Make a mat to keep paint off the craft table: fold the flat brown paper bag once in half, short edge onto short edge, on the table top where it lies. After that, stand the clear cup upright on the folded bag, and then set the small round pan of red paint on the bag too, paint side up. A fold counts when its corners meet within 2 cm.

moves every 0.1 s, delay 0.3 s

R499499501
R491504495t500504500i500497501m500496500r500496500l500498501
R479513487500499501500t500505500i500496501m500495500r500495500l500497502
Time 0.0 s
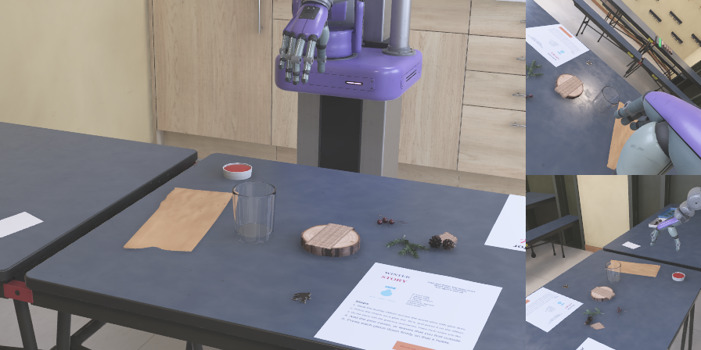C521 R521610676500600500460500408093t515490622i521603619m504605623r487605619l472601598e531568727

R465522477501498501500i500496501m500495500
R455528470501498502500t500504500m500495500r500496500
R450531466501498502500t500504500m500496500r500496500l500497501
R448533465501498503500m500497500l500497502
R448533466501498503500i500499501l500498501
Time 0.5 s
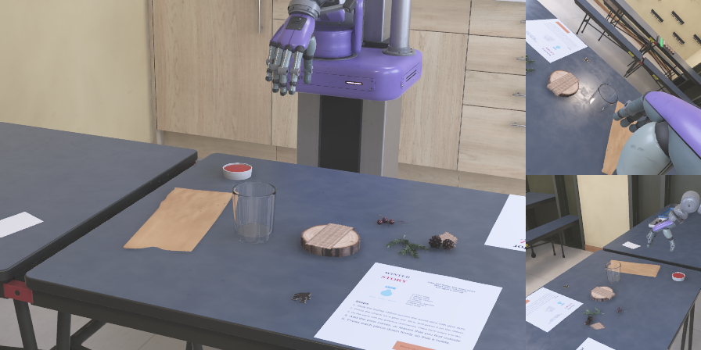C521 R512616670499600501461501408090t515495622i521599620m504600623r488600620l472599600e525571722

R448534466501498503500i500496501
R448534465501497502500i500497501
R448535465500497502500
R449535466500498503500
R451537468500498503500
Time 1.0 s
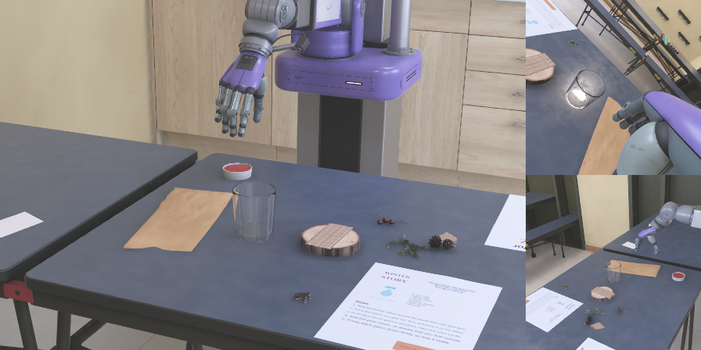C521 R487633654495600504465502406083t515498622i521597621m504597623r488597620l472596601e505583705

R459536473500498503500
R469534480
R482524488500499501500
R492511496
R498502500
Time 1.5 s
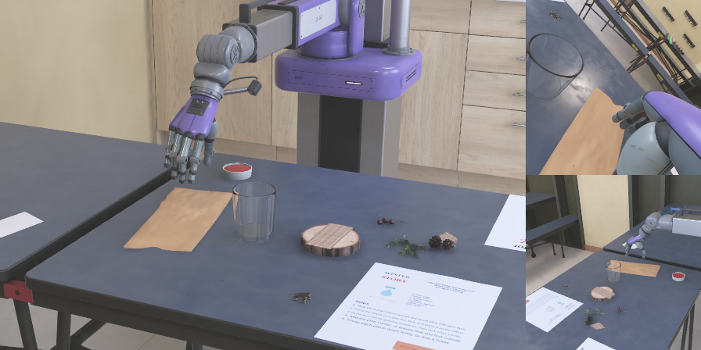C521 R464650639492600505469502405083t515499622i521596621m504597623r488597620l472596601e484598688

hold
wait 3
R500498501
R500497501
hold
hold
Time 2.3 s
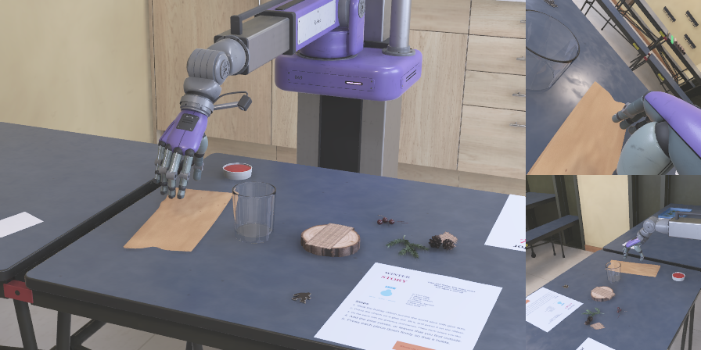C521 R460655637491599505469502405083t515499622i521596621m504597623r488597620l472596601e480603685

hold
R499502501
R496511499
R493521496
R492526495
R494526496
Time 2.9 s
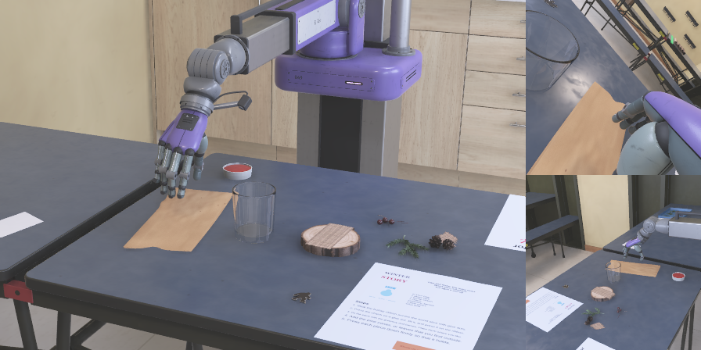C521 R460656637491599505469502405083t515499622i521596621m504597623r488597620l472596601e480603685

R496522499
R498517500
R499510501
R499505501
R499503501
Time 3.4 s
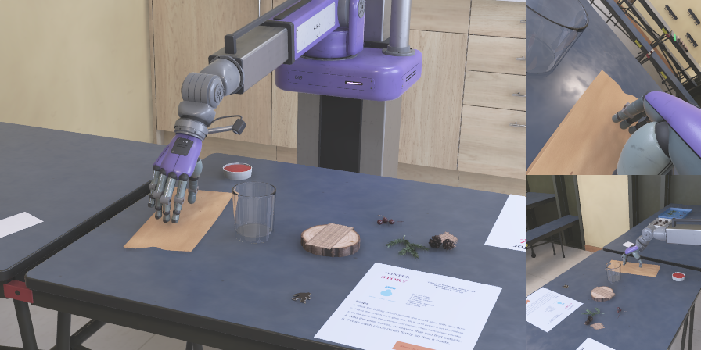C521 R457667635491599506469503405083t515499622i521596621m504597623r488597620l472596601e477613682

R499503501500501500500
hold
R500502501t500501500
hold
hold
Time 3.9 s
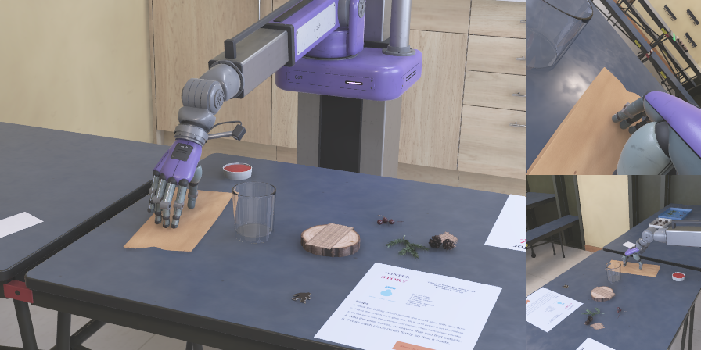C521 R457669635491599505469502405083t515498622i521596621m504596623r488597620l472596601e477616682

Rm500499500
R499503501t501501500
Ri500499500m500499501
hold
Ri500501500m499498501
Rt500504500i500499500m500495500r500497500l500497501
Rt500505500i500496501r500496500l500496502
R499502501i500498500r500496500l500497501
Ri500498501m500494500r500496500
Rt501505500i500495501m500494500r500496500l501498501
R500503501i500492501r500496500l501496501
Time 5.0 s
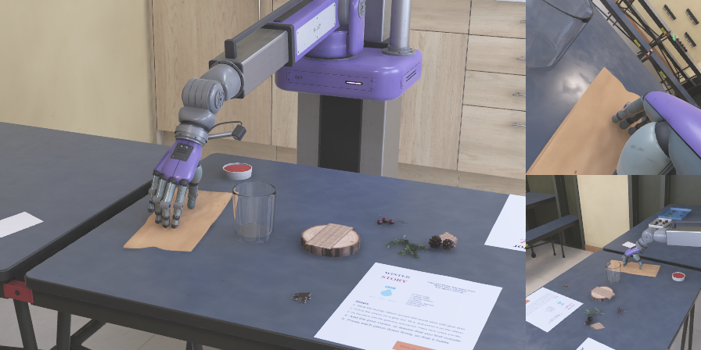C521 R457669635491599505469502405080t514500622i521594622m504596623r488594620l472593603e478616683

Rt500505500i500494501m500494500r500496500
Rm500494500r500496500l500497501
Rt501504500i500494500m500495500r500496500l499501500
Rt501504500i500491500m500495500r500496500
R500502501t501504500m500495500r500495500l500499500
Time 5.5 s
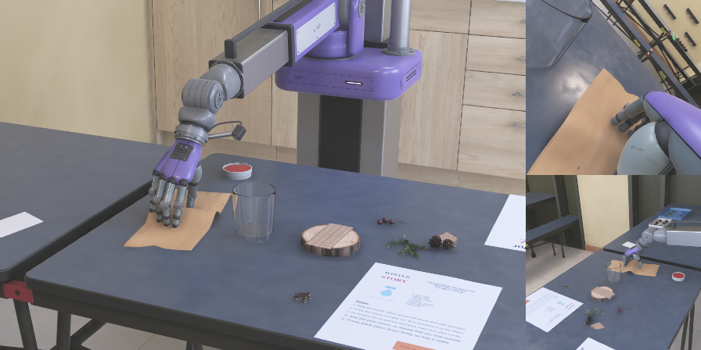C521 R457669635491599505468502405072t514504622i521590622m504590622r488588620l473589604e477616682

Rt501504500i500490500m500495500r500495500l500497501
R500503501t500504500i500490501m500495500r500495500
Rt500504500m500495500r500495500l500500501
Rt500504500i500492500m500496500r500495500l500498501
R499503502t500504500i500494500m500496500r500495500l500497501
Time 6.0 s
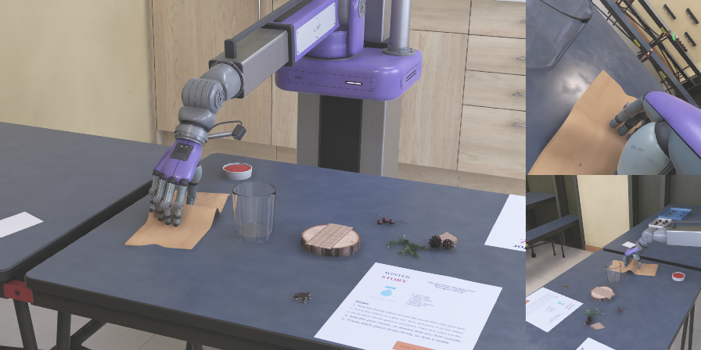C521 R457669635491599505468502405061t515508622i521584622m504583623r488581620l472587605e477615682

Rt500504500m500496500r500495500l500496501
Rt501505500i500494500m500496500r500494500l500495501
Rt500505500m500496500r500494500
R500503501m500496500r500494500l500498500
Rt500505500i500494500m500496500r500494500
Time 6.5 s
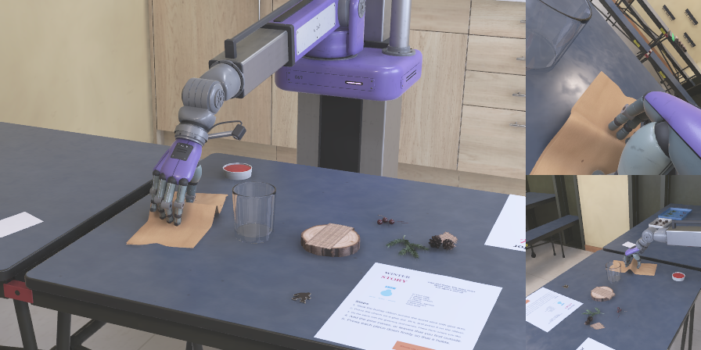C521 R457669635491599504468501405051t515513622i521581623m504576623r488573620l472584606e477615683

Rt500505500m500496500r500494500l500497501
Rm500495500r500494500l501493501
R500503502t500505500i500495500m500495500r500493499l501490501
Rt500506500m500495500r500493499l500489501
Ri501495500m500495500r500493499l500492500
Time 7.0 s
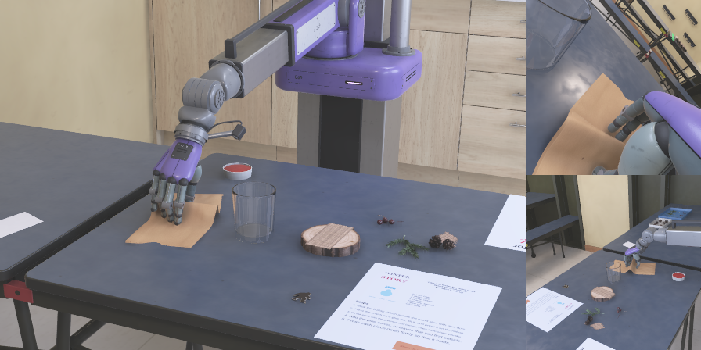C521 R457669634491599504468501405042t515517622i521577623m504571623r488565620l472579607e477615683

Rt500506500i501495500m500495500r500494500l500494500
R499502501t500506500i501495500m500495500r500494500l500495500
Rt500507500i500495500m500494500r500493499l500496500
Rt500508499i500496500m500494500r500492499l500496500
R500503500t500509499i500496500m500494500r500492499l500495500
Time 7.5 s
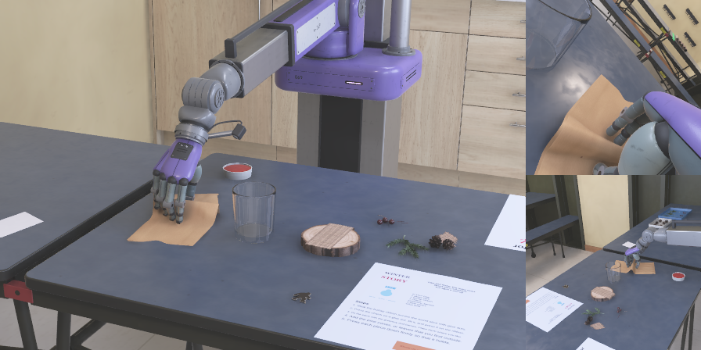C521 R457669635491599505468502405032t515521623i521570623m504565623r487558620l473566608e478615683

R500503500t500503499i500496500m500494500r501493499
Ri500496500m500494500l500495500
Ri500495499m500494499l500494499
Ri500496499m500493499l500494499
Rm500494499l500495499
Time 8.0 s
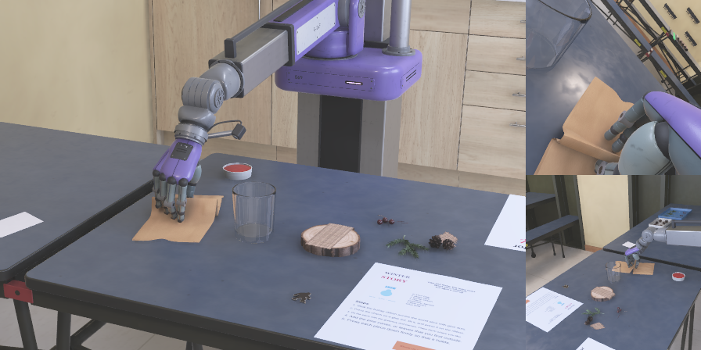C521 R457669635491599505468502405020t515525622i521563623m504557623r487550620l472559608e477615682

Rm500495500l500496499
Ri500501501
R500503501
hold
Ri500499500
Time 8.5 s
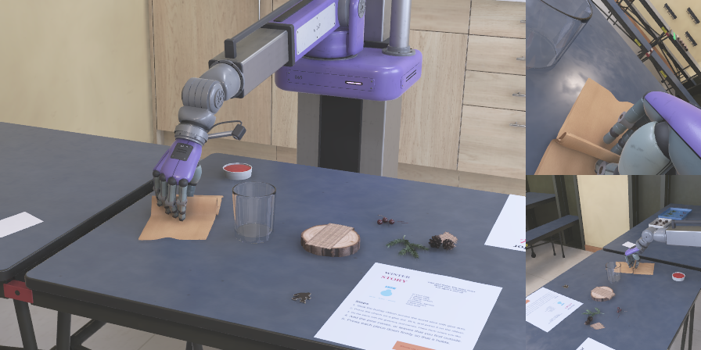C521 R457669635491599505468502405014t515525622i521558622m503549623r488548619l472551606e477615682

R500502501i500496499
hold
R500503501i500496499
hold
Ri500498499
Ri500497499
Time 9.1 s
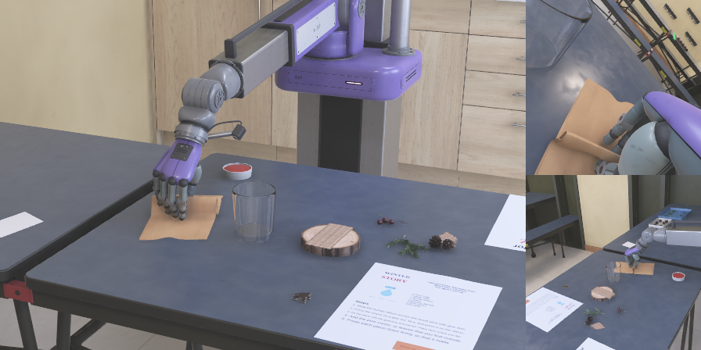C521 R457669635491599505468502405012t515525622i521556621m503548623r488548619l472550606e477615682

hold
R500502502i500506502
Ri500505501
Ri500501500
Ri500499500
Ri500504501
Ri500504501
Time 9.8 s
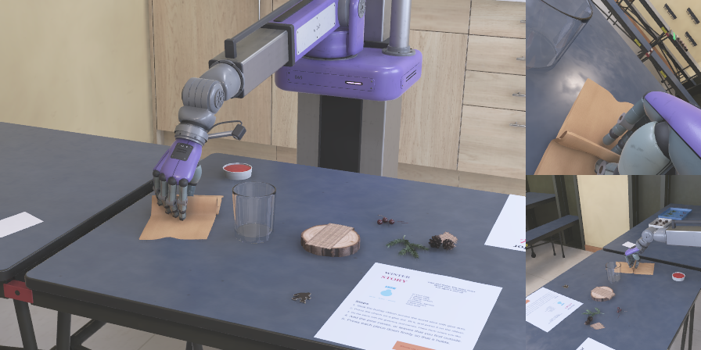C521 R457669635491599505468502405012t515525622i521557621m503548623r488548619l472550606e477615682

Ri500501500
R500500502i500497499
R501490506501500500500i500501500
R503477511503500499500
R505464517504500498500
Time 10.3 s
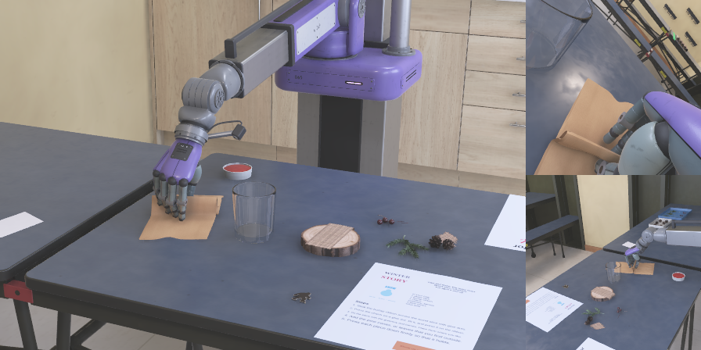C521 R457669635491599505468502405013t515525622i521558622m503548623r488548619l472550606e477615682

R506459522506500498500i500502501
R508461529509500497500t500506500i500505501m501499500r500503500l500502501
R510466535512500496500t501514497i500501500m501497498
R512473540515500495500t501521494i500494498m501495497r500501500
R512476542516500495500t502523492i500489497m500494497r500498500l500499500
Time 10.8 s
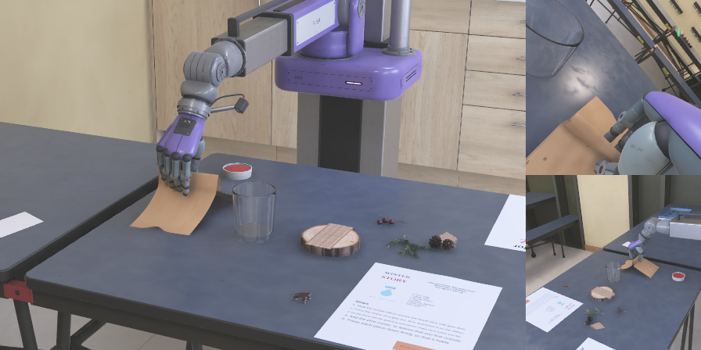C521 R460656642493599512469509405014t515525622i521560622m504548623r488548619l472550606e479605686

R513477543517500495500t501516494
R512479543518500495500
R512483541522500494500t501513495i499494499l501499500
R511487537525500492500
R509492531527500491500t501513494i500493498l500499500
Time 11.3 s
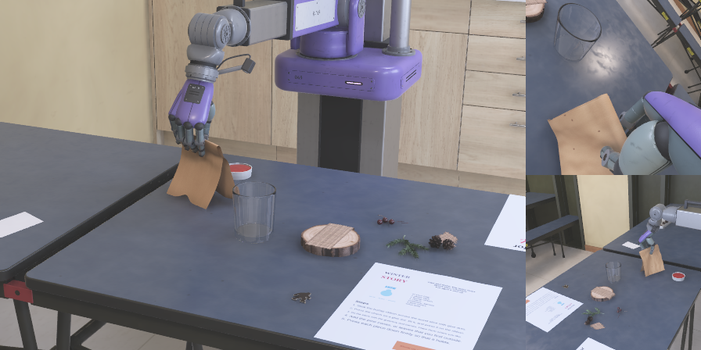C521 R466644661501594535470533411000t516540619i521557621m503547623r488548619l472551606e481590692

R507496524526500492500t501515494i500491497
R504499514518499495500
hold
R500499502502500499500
hold
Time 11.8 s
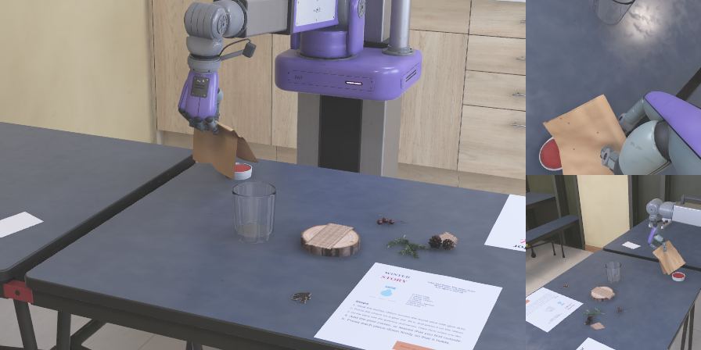C521 R471639678511573567476568430000t516541620i521556621m502547623r488548619l472550606e479585688

hold
R497506490
R493512479
R490517470
R490518468
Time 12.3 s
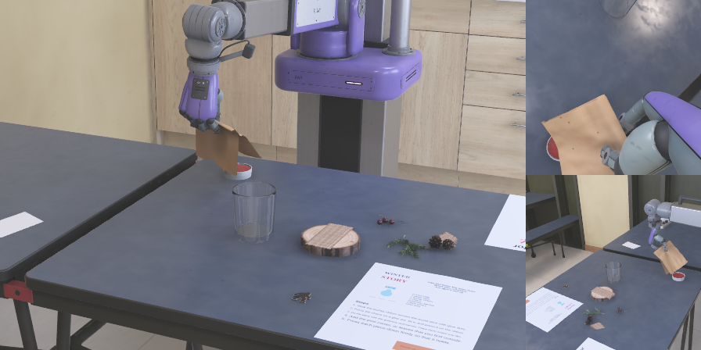C521 R472639678512570570478571433000t516541620i521556621m502548623r488548619l472550606e479585686

R490521468
R491523470
R491526473498500500500
R492528475497500501500
R493529479497500501500
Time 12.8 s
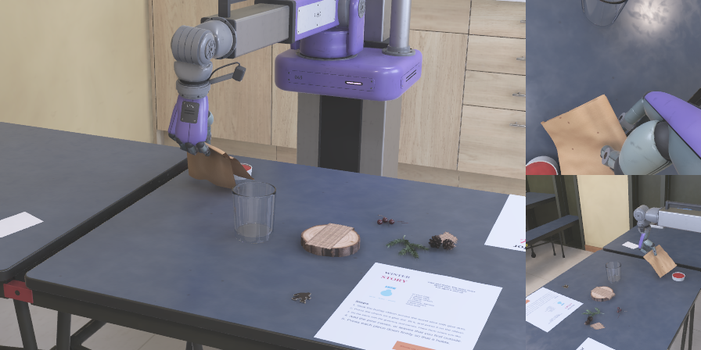C521 R467648664512570570478571433000t516541620i521556621m502548623r488548619l472550606e474592673

R495529482497500501500
R496524487497500501500
R497518491497500501500
R498509496
hold
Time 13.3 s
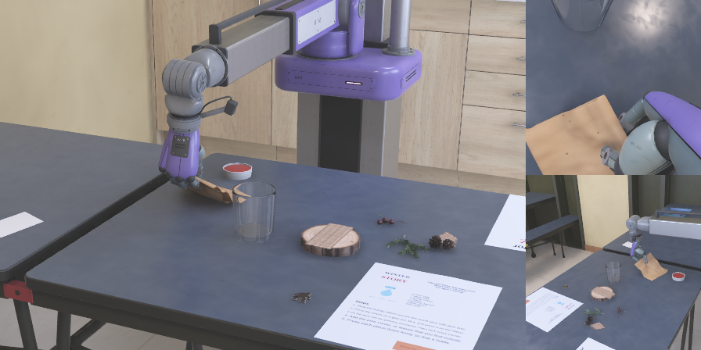C521 R463662652512572568477569431000t516541620i521556621m502548623r488548619l472550606e470604662

hold
R500499501
hold
R499498498498500500500t501511495i500495498m502497497r499503501l499503501
R498495494497500501500t499494500i500508501m500510500r498517503l497514502
R496489489494500502500t498474503i500523502m500531502r499528502l498527501
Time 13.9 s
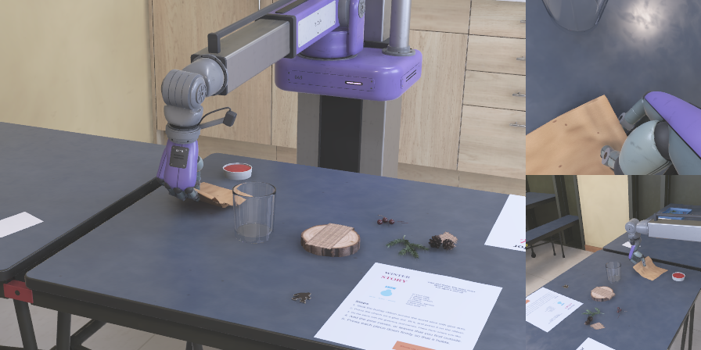C521 R462666651511574567477567430000t516541620i521556621m502548623r488548619l472550606e470608661

R495484484490500503500t498468502i500527501m500530500r500530500l500528499
R494477483484500505500m501522499r501519498
R494470486477500507500m502512498r501508498l502509498
R497469501473500507500t500496500i500503500r501506499l502507498
R501476523471501506500
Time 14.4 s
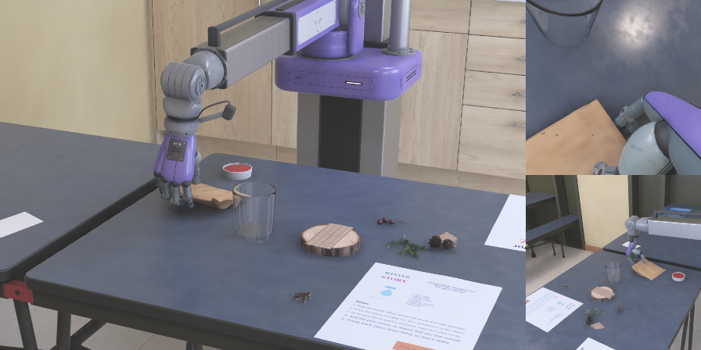C521 R461662645509580559475559424046t515517622i521580623m502577625r487577621l470577607e470604661

R504489541473501505500
R505500549475501503500
R504512544480501502500
R501525534486501501500
R499532520492500501500
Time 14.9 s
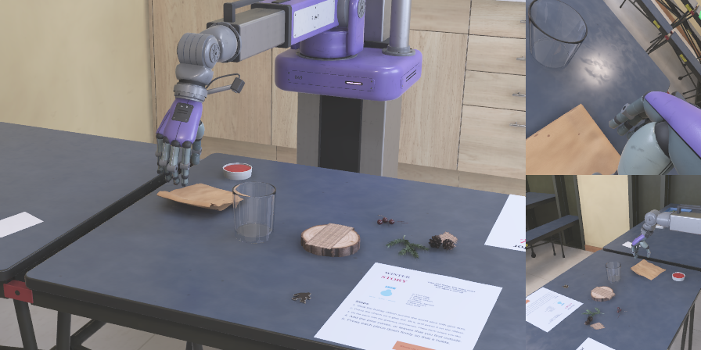C521 R460652651499598520469519407060t515510622i521585623m504585623r488586620l472586605e476597686

R498533510
R499527504499500500500
R500520501
R500512501
hold
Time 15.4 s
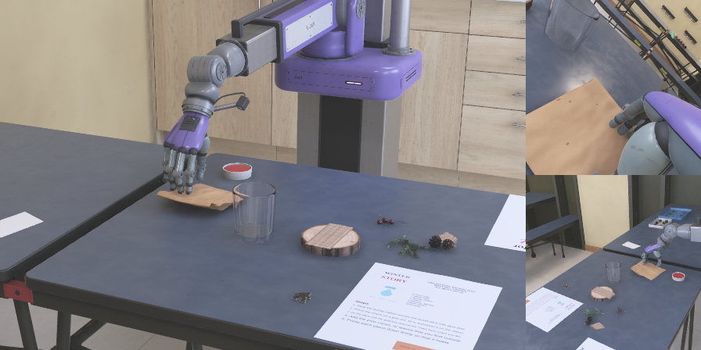C521 R461665662497600503469501405060t515510622i521585623m504585623r488586620l472587605e480610710

R500501501
hold
hold
R500486500t500496500i500503500m500504500r500503500l500503499
R501470498t500492500i500506500m500508500r500506500l500505498
R505456489t500490500i500509499m500511500r500509499l500508497
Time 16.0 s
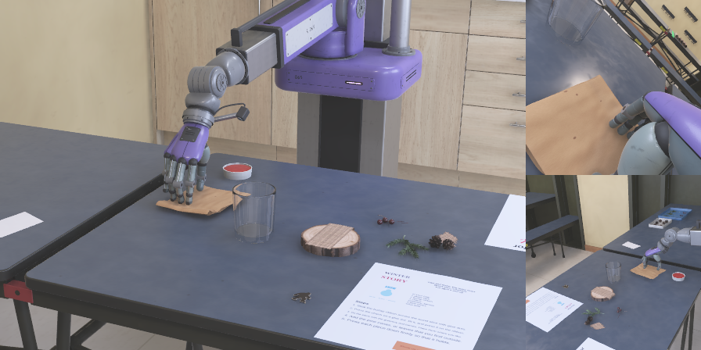C521 R461669662497600502469501405060t515510622i521585623m504585623r488586620l472587605e480615710

R510454478t500490500i500510498m500510500r500510499l500508496
R516462463500500499500t500490500i500510498m500510500r500508500l500508496
R521473452499500499500t500490500i500510497m500510500r500509501l499507496
R525481447499500499500i500506498l500504498
R529483448499500499500r500503500l500503499
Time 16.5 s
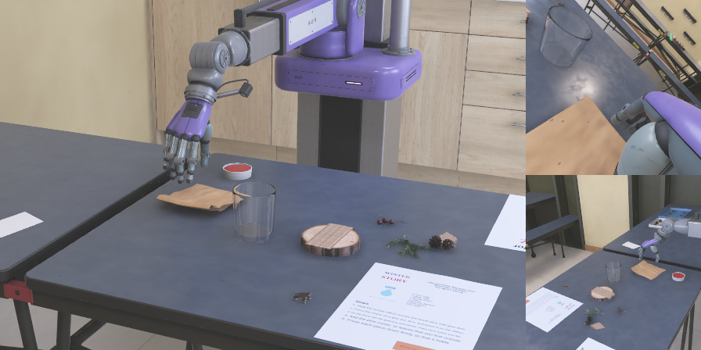C521 R463653656497600503469502405083t515499622i521596621m504597623r488596619l472595602e481604706

R534483452499500499500r500503499
R539483455498500499500
R541483460
R541486463498501499500
R535494470
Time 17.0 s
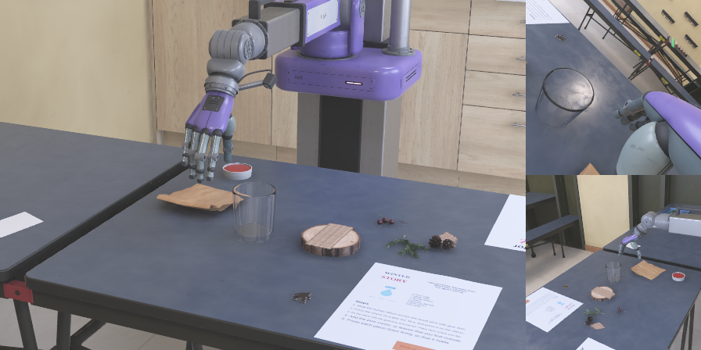C521 R477644631499600502468501405093t515490622i521603619m504605623r488604620l472602598e489595683

R526502478
R514504488
hold
hold
hold
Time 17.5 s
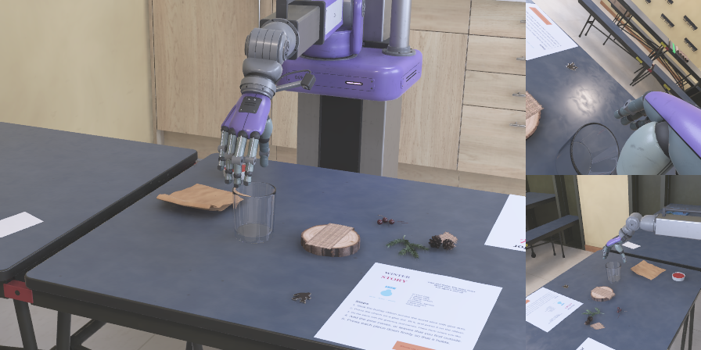C521 R493642615499600500468500405093t515490622i521603619m504605623r487605619l472602598e504592668

hold
hold
hold
R499499502
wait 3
R500508501
R500517500
R501524500500499499500
R501523500
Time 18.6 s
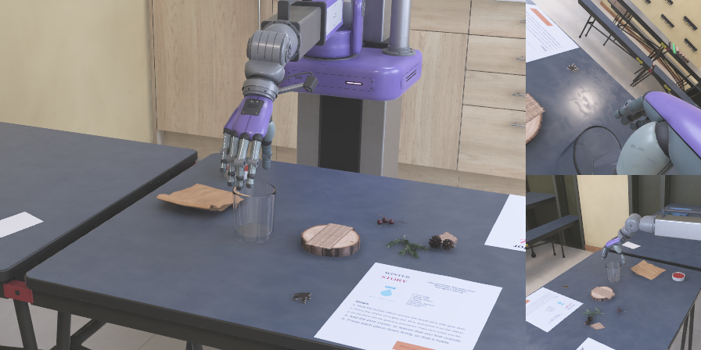C521 R493642615500600500468500405093t515490622i521603619m504605623r487605619l472602598e505592667

R501520500
R500514500
R500506500
hold
hold
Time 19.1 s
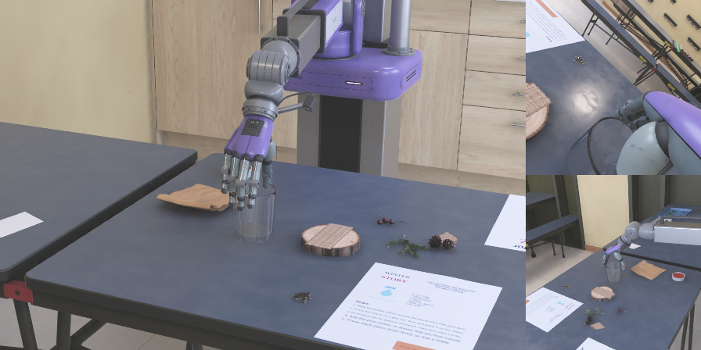C521 R494652614500600500469500405093t515490622i521603619m504605623r487605619l472602598e504601666

hold
Rt500503500i500497501m500496500r500496500l500498501
Rt500505500i500496502m500495500r500495500l500497502
Rr500495500
Rt500504500m500496500r500495500
Rt500504500i500502500m500496500r500495500l500497501
Rt500504500m500496500r500495500l500497502
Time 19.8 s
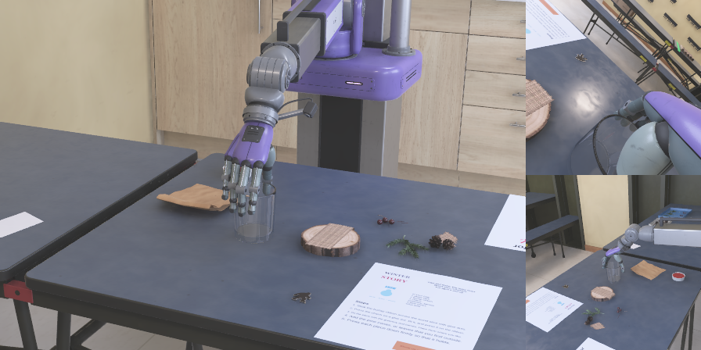C521 R494654614500600500468500405093t515493622i521601620m504602623r488602620l472600599e504603666

Rt500504500m500496500r500495500l500498501
Rt500504500m500496500r500495500l500501500
Rt500504500m500496500r500495500l500498501
Rt500504500m500496500r500495500l500497502
Rt500504500m500496500r500495500
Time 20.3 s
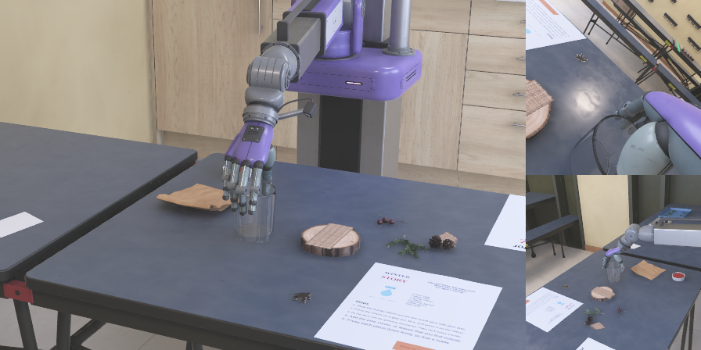C521 R494654614500600500468500405085t515499622i522602620m504596623r488594620l472596601e504603666

Rm500496500r500495500l500496502
Rt500503500m500501500r500495500l500496502
Rt500502500i500498501m500499500r500505500l500499500
Rt500507500i499496501m500498500r500506500
Rt500512500i499493502m500496500
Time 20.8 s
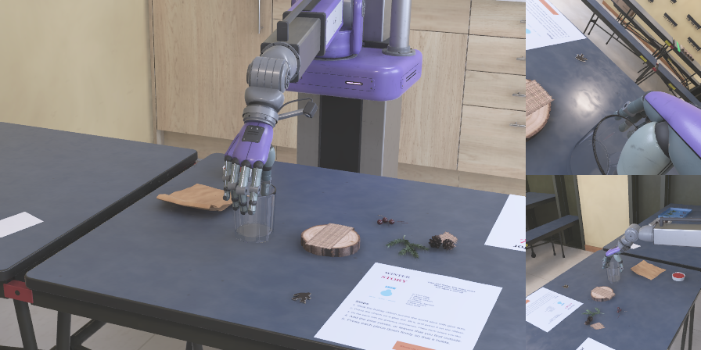C521 R494654614500600500468500405079t515504622i522602620m504592623r488587619l472593603e504603666

Rt500513500r500502500
Rm500494500r500499500
Rt500512500i500494502m500493500l500499500
hold
Rr500499500
R500497502t500513499r500498500
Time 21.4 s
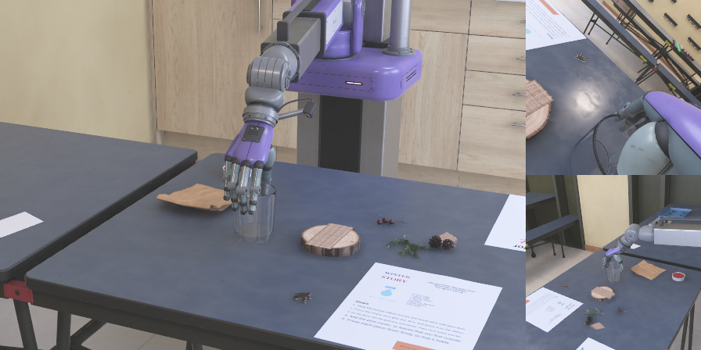C521 R494654614500600500468500405075t515506622i521599620m504593623r488592620l472592603e504603666

R499488502
R498477503
R493465508499502500500
R485462516499504500500
R473469529500508500500
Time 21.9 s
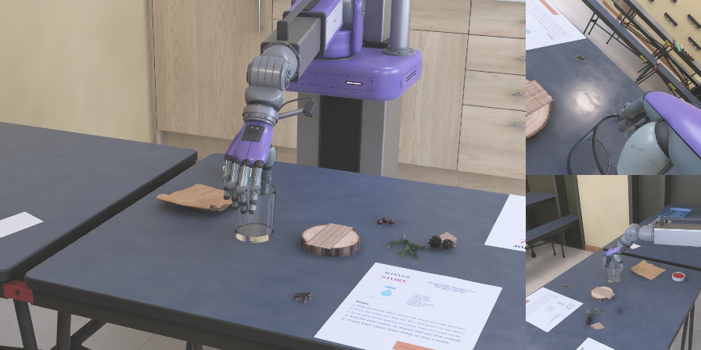C521 R494653614500600500468501405075t515505622i521598621m504592623r488590620l472591603e504602666

R464480540500510500500t500513499i500499500m500492499r500498500l500499501
R458490546500511500500
R457493547500511500500
R457494546500512500500
R458495546501512501500
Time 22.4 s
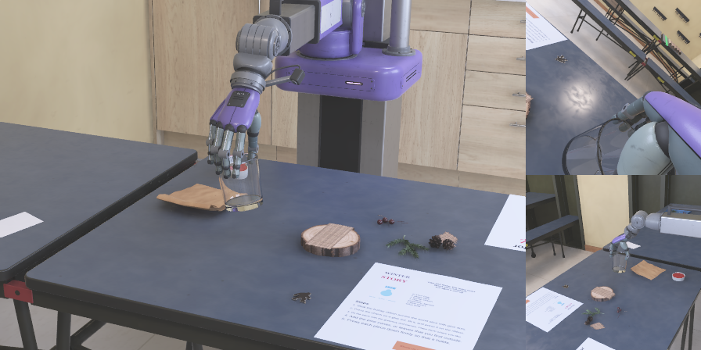C521 R485640624501600500460500408073t515506622i521595622m504593623r487590619l472591603e499590675

R458501546501512501500
R463509541501510500500
R473521529500507500500
R485529516
R495528506500501501500t498513499m501491500r501497500
